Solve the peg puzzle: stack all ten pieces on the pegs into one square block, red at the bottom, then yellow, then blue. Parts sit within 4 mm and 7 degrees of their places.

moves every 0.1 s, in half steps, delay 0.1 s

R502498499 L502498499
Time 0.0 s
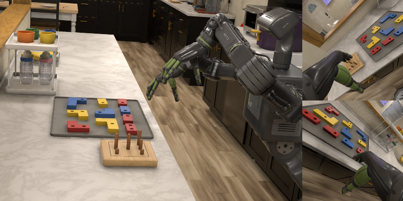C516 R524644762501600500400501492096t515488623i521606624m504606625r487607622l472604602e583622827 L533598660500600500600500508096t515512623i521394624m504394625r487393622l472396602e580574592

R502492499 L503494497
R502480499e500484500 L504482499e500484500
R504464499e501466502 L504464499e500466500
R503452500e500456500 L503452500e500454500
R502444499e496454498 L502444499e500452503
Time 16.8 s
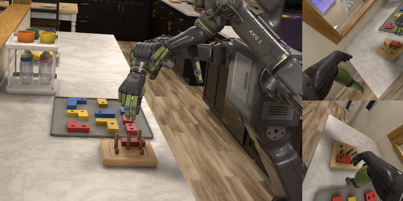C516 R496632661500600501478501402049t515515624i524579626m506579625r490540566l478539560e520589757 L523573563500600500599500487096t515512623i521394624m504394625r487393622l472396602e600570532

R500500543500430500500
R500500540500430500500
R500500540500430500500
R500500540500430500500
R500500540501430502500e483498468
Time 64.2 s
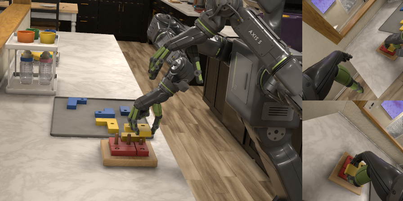C516 R506633623500600500401500484033t515524624i524571625m506571625r490542556l478542551e515561700 L523573563500600500599500487096t515512623i521394624m504394625r487393622l472396602e599570532

hold
hold
R503498503
hold
R500500503503502503500
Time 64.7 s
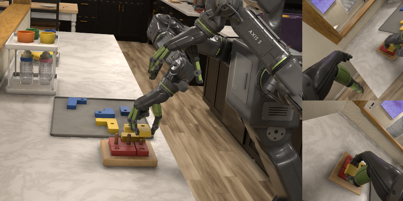C516 R507633623500600500401500484033t515524624i524571625m506571625r490542556l478542551e515562700 L523573563500600500599500487096t515512623i521394624m504394625r487393622l472396602e599570532

R500506503504502505500e500514484
R500508500504500505500e498520486
R501510502e496524493
R503510503501500502500e495526497
R503510503e495528497
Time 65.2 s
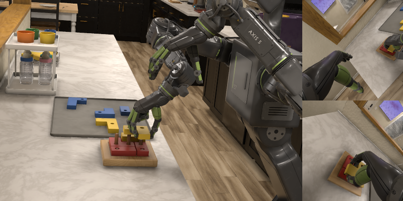C516 R506635623498600502401498484033t515524624i524571625m506571625r490542556l478542551e514565698 L523573563500600500599500487096t515512623i521394624m504394625r487393622l472396602e599570532

R503512503e496526495
R501516504e496528498
R501520502e494534502
R501524502e494544502
R501526504e496542501
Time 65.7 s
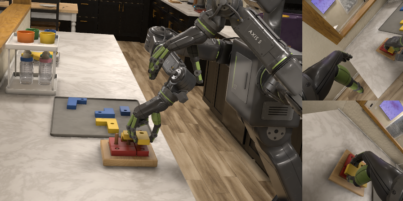C516 R506640623498600502401498484033t515524624i524571625m506571625r490542556l478542551e513572698 L523573563500600500599500487096t515512623i521394624m504394625r487393622l472396602e599570532

R501524504
R503514503
R503506503
hold
hold
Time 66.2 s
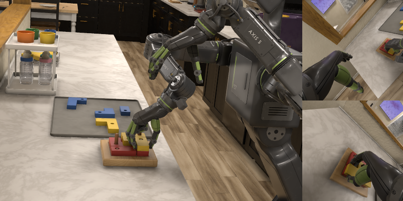C516 R506645623498600502401498484033t515524624i524571626m506571625r490542556l478542551e512579699 L523573563500600500599500487096t515512623i521394624m504394625r487393622l472396602e599570532

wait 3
R501498504
hold
hold
R501500504t500515496i499492498m500492497r500501500
Rt500505499i500497499m500497499
Rt500499500i500501500m500501500r500499500
Rt500497500i500503500m500503500r500499500
Rt500496500i500504500m500504500
hold
Rr500499502l500499501
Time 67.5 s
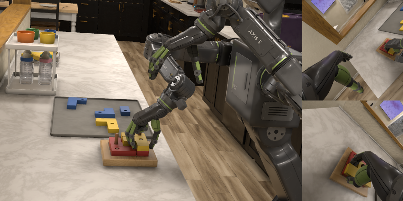C516 R506645623498600503401498484041t515519624i524575625m506575625r490541556l478542551e512579699 L523573563500600500599500487096t515512623i521394624m504394625r487393622l472396602e599570532

Rl500499504
R503494500r500499506l500499503
R501482502r500500504l501499505
R503464503t500496500i500503500m500503500r500500503
R501440507500494500500r500500502l500499504
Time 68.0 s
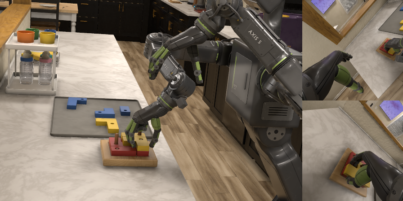C516 R506643623497600503401498484043t515518624i524576625m506576625r490540562l479540557e512578699 L523573563500600500599500487096t515512623i521394624m504394625r487393622l472396602e599570532

R499426514500486500500r500500502l500500502
R491446532502464499500t500499500r500500502
R484478546500444497500r500500502e490484599
R479496555500434497500
R479498555502432499500
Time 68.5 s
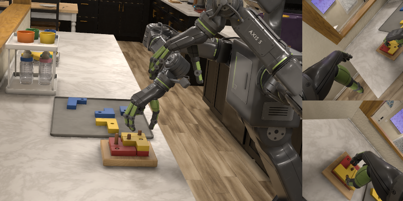C516 R503631630498600502411499455049t515515624i524579625m506579625r490540565l479539559e511571713 L523573563500600500599501487096t515512623i521394624m504394625r487393622l472396602e599570532

R480500554502432499500
R482500553502432499500
R483500554502432499500e518504582
R480500554502432499500
R479498552500434500500
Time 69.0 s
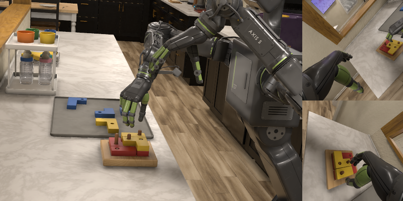C516 R498632644499600502454502411049t515515624i524579625m506579625r490540565l479539559e513573739 L523573563500600500599500487096t515512623i521394624m504394625r487393622l472396602e600570532

R479500552500434500500
R480500554502432499500
R482500553502432499500
R482498553500432497500
R482500553500430500500
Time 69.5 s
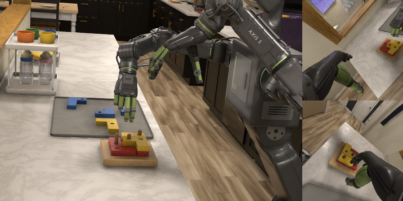C516 R492632657499600502513502401049t515515624i524579625m506579625r490540565l479539559e516580749 L523573563500600500599500487096t515512623i521394624m504394625r487393622l472396602e600570532

R482500553500430500500
R483500554502430499500e489506472
R482500555502430499500
R480498554500430500500
R482500553501432502500
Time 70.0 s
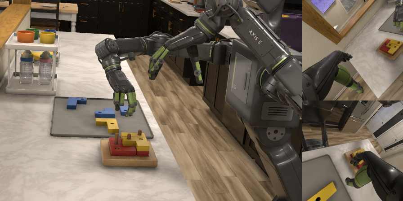C516 R486632673500600500574500433049t515515624i524579625m506579625r490540565l479539559e513585743 L523573563500600500599500487096t515512623i521394624m504394625r487393622l472396602e599571532

R480500554501432502500
R480500554503432500500e486488454
R482500553503432500500e489478454 Le500498500
R481504551503432500500e492470460 Le500496500
R481510551501436502500e491466463
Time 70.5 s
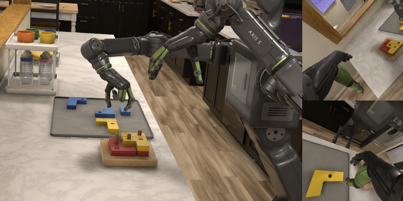C516 R481633685500600499598499482049t515515624i524579625m506579625r490540565l479539559e511583735 L523573563500600500599500487096t515512623i521394624m504394625r487393622l472396602e599571532

R486536541501450502500e494484471
R491558529501464502500e497506479
R496560517501480502500
R498542507
R501520502
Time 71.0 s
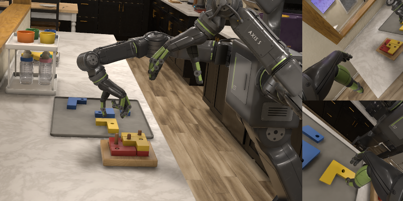C516 R477644692500600500599500517049t515515624i524579625m506579625r490540565l479539559e510581729 L523573563500600500599500487096t515512623i521394624m504394625r487393622l472396602e599571532

R504508502
hold
hold
R501508502
R500518500
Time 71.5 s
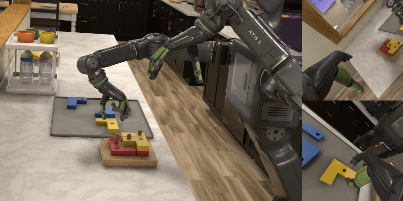C516 R477646692500600500599500517049t515515624i524579625m506579625r490540565l479539559e510583728 L523573563500600500599500487096t515512623i521394624m504394625r487393622l472396602e599571532

R500526500
R501526502
R503522503
R503514503t500506500i500494500m500494500
R503506503t500512500i500488500m500488500
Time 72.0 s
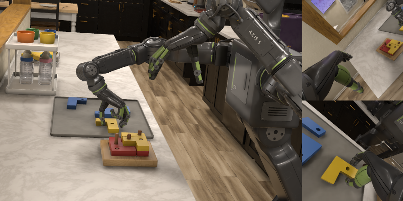C516 R477653692500600500599500517049t515515624i524578625m506579625r490540565l479539559e510587727 L523573563500600500599500487096t515512623i521394624m504394625r487393622l472396602e599571532

Rt500505500i500495500m500495500
Rt501505499i499499499m500499499
R501498502t501513498i499496499m500497498r500500498l500500498
Rt502520495i499491498m500492497r500500497
R503496503m500491497l501500497
R503482503t501519495i499488498m499489497r500500497
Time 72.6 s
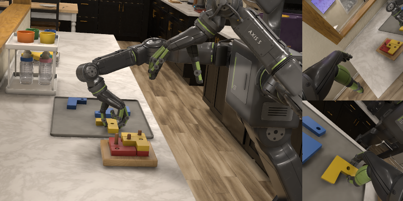C516 R477654692500600500599500517034t515524624i524572625m507572625r490540564l479540558e510587727 L523573563500600500599500487096t515512623i521394624m504394625r487393622l472396602e599571532

R503462503r500500497l501501498
R503432500500502500500l500500498e500466506
R504412499500506500500r500500497l500500498e501452504
R505416485500526500500
R508438472499548498500r499501498l500501498
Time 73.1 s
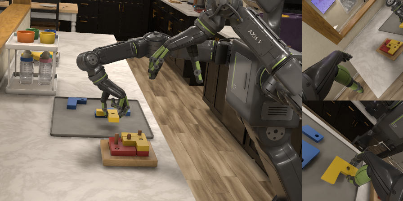C516 R477641692500600500599500515033t515524624i524571626m506571625r491540560l479540554e510580729 L523573563500600500599500487096t515512623i521394624m504394625r487393622l472396602e599571532

R507464462499562498500
R504486459500568500500
R506496458500570500500r500501499l500501498e504502526
R507496457498572501500e507492536
R509496455498572501500
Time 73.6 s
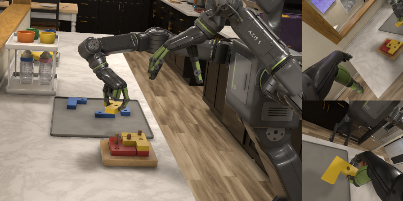C516 R478632681500600501592500461033t515524624i524571626m506571625r490541557l478541552e511578733 L523573563500600500599500487096t515512623i521394624m504394625r487393622l472396602e599571532

R509498458497572500500r500501499
R507496457497572500500
R507496457498570501500e513488536
R506496455498570501500e513478531
R507496457498572501500e511472522
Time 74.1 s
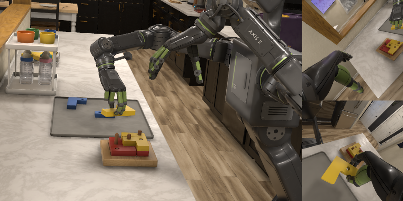C516 R480632669500600500548500413033t515524624i524571626m506571625r490542556l478542551e514576744 L523573563500600500599500487096t515512623i521394624m504394625r487393622l472396602e600570532

R507498457498572501500e509462511
R507496457498570501500
R507494457497568500500
R510496457497568500500e507422462
R509496461500562500500e513398436
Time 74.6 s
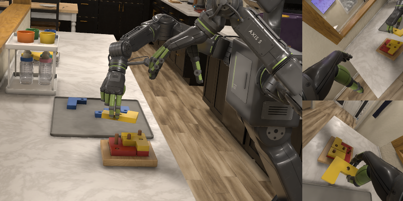C516 R481632657500600500486500401033t515524624i524571626m506571625r490542556l478542551e517565746 L523573563500600500599500487096t515512623i521394624m504394625r487393622l472396602e600570532

R507496465500556500500e519394415
R507496468500552500500e529400399
R506496471497550500500e533414392
R506496474497548500500e528444410
R506496474499550498500e510482441
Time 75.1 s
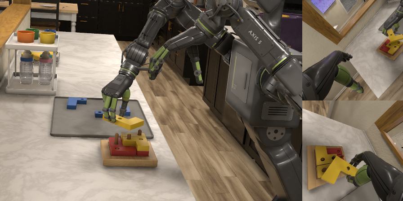C516 R482631647500600501439500421033t515524624i524571626m506571625r490542556l478542551e523539723 L523573563500600500599500487096t515512623i521394624m504394625r487393622l472396602e599571532

R504498468499558498500e492514460
R504496459497566500500e479534460
R506494458498566501500e476544457
R508496464500558500500e476548457
R506500476500542500500e480544467
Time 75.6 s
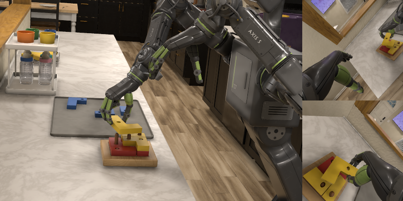C516 R484631637500600500407500463033t515524624i524571626m506571625r490542556l478542551e522541711 L522573563500600500599500487096t515512623i521394624m504394625r487393622l472396602e599570532

R502502487500528500500e483536480
R503504497e486530493
R503502503e490522501
R501500504498500501500
hold
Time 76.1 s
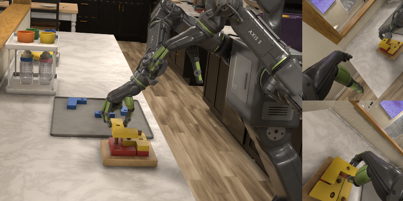C516 R484632633500600501401500484033t515524624i524571626m506571625r490542556l478542551e518550707 L523573563500600500599500487096t515512623i521394624m504394625r487393622l472396602e599570532

hold
hold
hold
R501500504497500497500
R500502506496500495500e489520515
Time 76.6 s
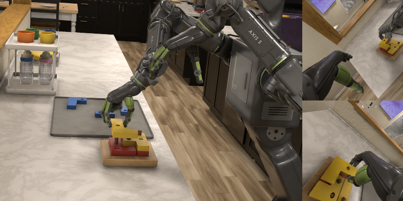C516 R484632633500600500401500484033t515524624i524571626m506571625r490542556l478542551e517550707 L523573563500600500599500487096t515512623i521394624m504394625r487393622l472396602e599570532

R500502506495500497500e486526517
R498502507495500497500e489524515
R501504504
R501508502
R503508500
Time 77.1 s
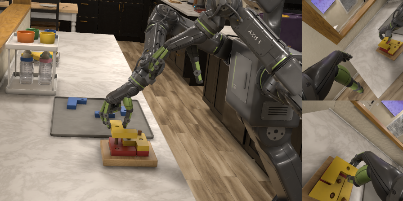C516 R484633634503600496401502484033t515524624i524571626m506571625r490542556l478542551e515555711 L523573563500600500599500487096t515512623i521394624m504394625r487393622l472396602e599571532

R503512503t500520495i499489497m500491498r500501499
R501516504
R501520504
R503520503
R503520503e493522498
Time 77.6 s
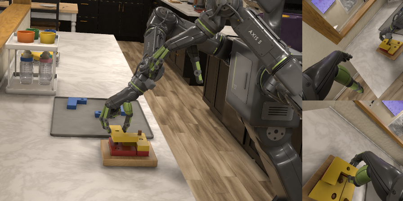C516 R484638633503600496401502484033t513523624i524571625m506572625r490543556l478542551e514557710 L523573563500600500599500487096t515512623i521394624m504394625r487393622l472396602e599570532

R503514503e493522501
Rt503520494m500490497
hold
hold
Rt502515497i499492498m499493498
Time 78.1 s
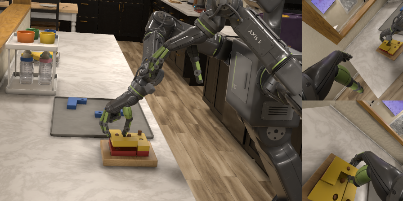C516 R484641633503600496401502484033t514524624i524571625m507572625r490543556l478542551e513561711 L523573563500600500599500487096t515512623i521394624m504394625r487393622l472396602e599570532

Rt500505499i500497499m500497499
Rt500499500i500501500m500501500
Rt500497500i500503500m500503500
Rt500496500i500504500m500504500
hold
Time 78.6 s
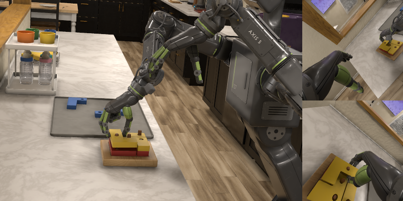C516 R484641633503600496401502484037t514522624i524573625m507574625r490543556l478542551e513561711 L523573563500600500599500487096t515512623i521394624m504394625r487393622l472396602e599570532

Ri500501500
hold
R501496502
R501480502t500498500
R501464507500502500500t500493500i500506500m500505500r500499502l500499501
R503454534500510500500t501482500i500518500m500517500r500498504l500499503
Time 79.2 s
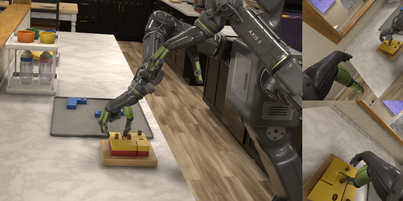C516 R484640633503600496401502484043t514518624i524575625m507576625r490543556l478542551e513560711 L523573563500600500599500487096t515512623i521394624m504394625r487393622l472396602e599570532

R504454565500518500500t501478500i500522500m500521499r500498507l501498506e511464546
R504468600500528500500t501484500i499515500m500516500e512468566
R505490625502534499500l500500502e513478579
R506500635502538499500r500500502l500500502e514488583
R503502635503540500500r500500502e518492582
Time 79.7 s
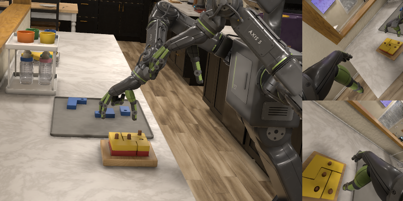C516 R484631653502600496400502504089t515495624i524598625m507599626r490541563l479540556e516552725 L523573563500600500599500487096t515512623i521394624m504394625r487393622l472396602e599570532

R504502634504542499500r500500502e521496580
R504502634504546499500r500500502l500500502e524498577
R506502635503550500500e527500574
R504502636502554499500e530510575
R504502636502558499500e530532580
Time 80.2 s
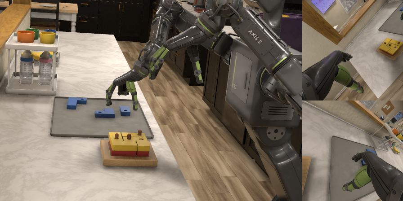C516 R485632688501600498410502543089t515495624i523598626m507599626r490541566l478539559e522551748 L523573563500600500599500487096t515512623i521394624m504394625r487393622l472396602e600570532

R504502636504564499500
R504502636504566499500
R503502635503568500500
R505506631502570499500e535518549
R505516625503566500500e530518540
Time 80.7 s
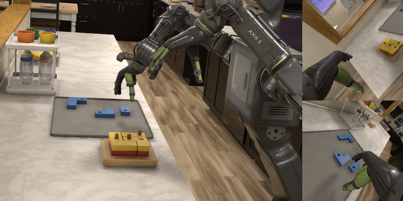C516 R485633724500600499448501586089t515495624i523598626m507599626r490541566l478539559e531558767 L523573563500600500599500487096t515512623i521394624m504394625r487393622l472396602e599571532

R503540592503548500500e515536529
R502564557503530500500e499550517
R501564528500514500500
R499544508
R503522500501500502500
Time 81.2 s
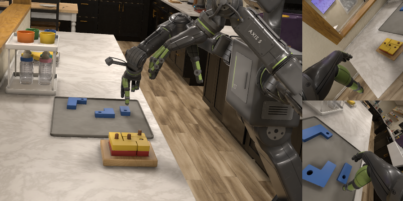C516 R485645745501600499485501599089t515495624i523598626m507599626r490541566l478539559e535568774 L522573564500600500599500487096t515512623i521394624m504394625r487393622l472396602e599570532

hold
R503498500500500500500
hold
R501500502
R501508502
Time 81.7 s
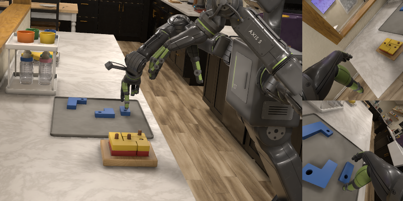C516 R486647745500600500485500599089t515495624i523598626m507599626r490541566l478539559e534569774 L523573563500600500599500487096t515512623i521394624m504394625r487393622l472396602e600570532

R501518502500502500500
R503524500e493520498
R502524499e494526500
R501520502e497520500
R501516502t500507501i500494500m499495500e497518500
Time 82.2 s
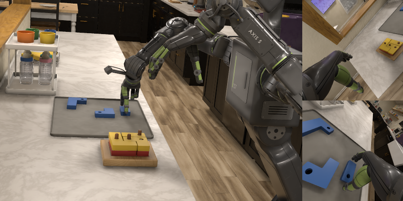C516 R486652745500600500486500599089t515495624i523598626m507599626r490541566l478539559e533572774 L523573563500600500599500487096t515512623i521394624m504394625r487393622l472396602e600570532

Rt500513500i500488500m499489500
Rt500511500m500489500
Rt500501500i500501500m500500499
Rt500510501i500498500m500499499r500500498l501500498
Rt501519501i499493501m500495500r500500497
